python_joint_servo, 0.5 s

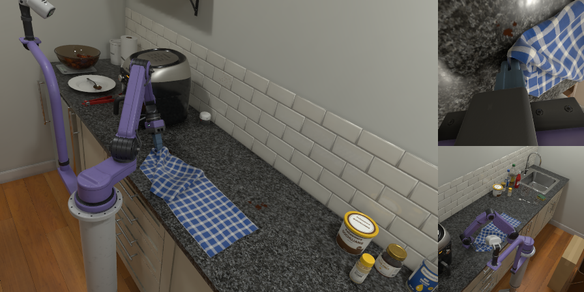R joints -23 -26 39 105 -22 61 64, 372 238 29, 0 -49 -87, 0 -87 49, 3. Camera -245 -765 809, 60 60 -53, 77 -62 16
arm.servo_j([-0.406, -0.461, 0.685, 1.831, -0.375, 1.065, 1.125])
arm.gripper.move(0.003)

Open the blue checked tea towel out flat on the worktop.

arm.servo_j([-0.408, -0.461, 0.691, 1.829, -0.376, 1.063, 1.128])
arm.gripper.move(0.022)
